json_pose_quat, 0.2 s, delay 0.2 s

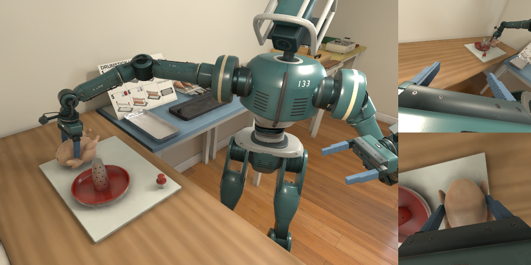R 330 -755 82, 14 -9 -99, -46 -89 1, 94. L 370 164 274, 35 -88 -33, -93 -37 -1, 110. Base. Camera 998 -54 693, -82 -22 -52, -28 96 4
{"right": {"position": [0.330, -0.755, 0.082], "rotation": [0.026, 0.968, -0.236, 0.079], "gripper": 0.094}, "left": {"position": [0.370, 0.164, 0.274], "rotation": [0.324, 0.672, -0.461, 0.481], "gripper": 0.110}, "base": [0.000, 0.000, 0.000]}

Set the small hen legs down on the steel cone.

{"right": {"position": [0.329, -0.752, 0.090], "rotation": [0.037, 0.962, -0.231, 0.138], "gripper": 0.084}}
